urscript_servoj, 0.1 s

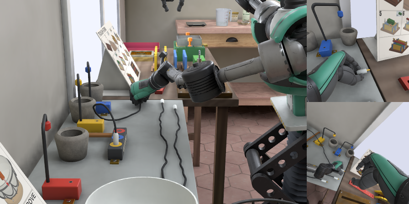R joints 141 74 -91 119 -86 94 -135, 414 -267 1217, 0 0 -100, 100 0 0, 15, tips 15 26 125, 15 69 126, 7 43 74, -10 40 66, -21 39 60. L joints 74 -9 -90 64 24 -50 113, 537 -281 864, 8 -62 -78, -99 -11 -1, 6, tips 17 -31 125, 16 -60 126, 6 -43 74, -10 -40 66, -22 -39 60. Torso joints 248. Base. Camera 321 1241 1343, 10 -95 -30, -99 -11 -1
servoj([2.4646, 1.2902, -1.5965, 2.0769, -1.4923, 1.6385, -2.3582]) # right
rq_move(215) # right
set_thumb([0.015, 0.026, 0.125]) # right
set_index([0.015, 0.069, 0.126]) # right
set_middle([0.007, 0.043, 0.074]) # right
set_ring([-0.010, 0.040, 0.066]) # right
set_little([-0.021, 0.039, 0.060]) # right
servoj([1.2873, -0.1614, -1.5688, 1.1197, 0.4238, -0.8652, 1.9710]) # left
rq_move(240) # left
set_thumb([0.017, -0.031, 0.125]) # left
set_index([0.016, -0.060, 0.126]) # left
set_middle([0.006, -0.043, 0.074]) # left
set_ring([-0.010, -0.040, 0.066]) # left
set_little([-0.022, -0.039, 0.060]) # left
set_torso([0.248])
set_base([0.000, 0.000, 0.0000])

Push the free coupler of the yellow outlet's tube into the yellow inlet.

servoj([2.4639, 1.2895, -1.5970, 2.0752, -1.4927, 1.6378, -2.3592]) # right
set_index([0.015, 0.068, 0.126]) # right
set_ring([-0.010, 0.041, 0.065]) # right
set_little([-0.022, 0.039, 0.060]) # right
servoj([1.2858, -0.1643, -1.5705, 1.1128, 0.4214, -0.8630, 1.9713]) # left
rq_move(255) # left
set_thumb([0.015, -0.037, 0.125]) # left
set_index([0.016, -0.054, 0.126]) # left
set_middle([0.006, -0.044, 0.074]) # left
set_base([0.000, 0.000, -0.0001])
